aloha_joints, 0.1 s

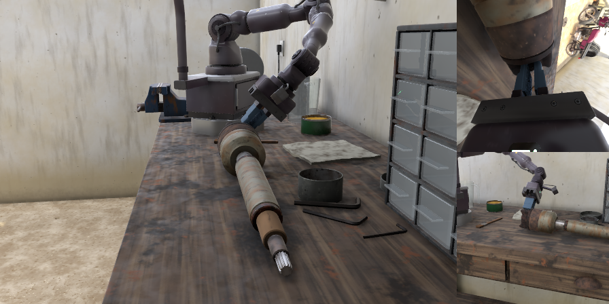R joints 1 80 -64 90 30 58 -3, 228 -351 977, -63 -29 -73, -60 -41 68, 9. Camera 626 -1290 1169, -42 87 -25, 90 43 -2
[0.011, 1.403, -1.120, 1.577, 0.523, 1.007, -0.048, 0.10]

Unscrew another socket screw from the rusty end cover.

[-0.060, 1.600, -1.191, 1.470, 0.405, 1.126, 0.101, 0.00]
